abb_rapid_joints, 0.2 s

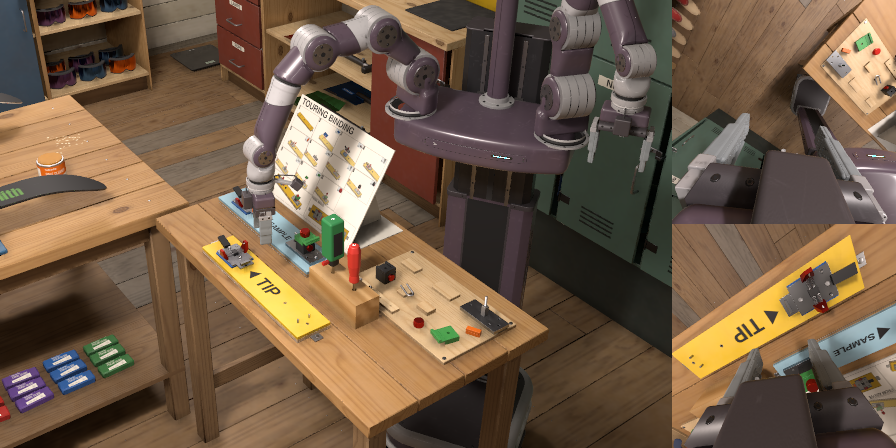R joints 40 42 41 72 0 24 12, 382 -455 121, 1 -1 -100, -78 -63 0, 66. L joints 37 -5 -1 134 0 52 -37, 249 333 429, -1 1 -100, 0 -100 -1, 94. Torso joints 899. Base. Camera 2002 431 1346, -77 -33 -55, -39 92 0
T_ROB_R: MoveAbsJ [39.5,41.6,41.5,71.9,-0.3,24.2,11.8], vmax, fine, tool0;
T_ROB_R: g_MoveTo 66.0;
T_ROB_L: MoveAbsJ [37.3,-5.5,-0.6,134.2,-0.5,52.0,-37.0], vmax, fine, tool0;
T_ROB_L: g_MoveTo 94.0;
Set_torso [899.0];
Set_base [0.0,0.0,0.0];

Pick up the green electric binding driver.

T_ROB_R: MoveAbsJ [34.9,32.4,43.4,79.8,0.1,24.3,29.3], vmax, fine, tool0;
T_ROB_R: g_MoveTo 72.1;
T_ROB_L: MoveAbsJ [37.4,-5.5,-0.7,134.1,-0.4,52.0,-37.2], vmax, fine, tool0;
Set_base [0.1,0.0,0.0];
